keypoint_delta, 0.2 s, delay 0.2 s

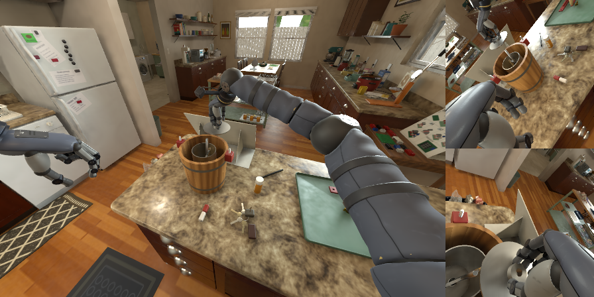R -30 310 576, 0 100 -1, -42 1 91, 22, tips 15 28 124, 21 65 125, 3 66 125, -12 59 122, -27 61 110. L -343 269 242, 0 100 0, -70 0 -71, 30, tips 15 -24 124, 24 -69 125, 6 -69 125, -10 -40 66, -21 -39 59. Base. Camera 1513, 0 61 79, 100 0 0

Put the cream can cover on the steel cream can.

R489500488494500514507500487t501520494i500489497m501491497r500500500l500501500 L499500500504500503498500496t500499500m499500499r500500500l500500500 B500500500
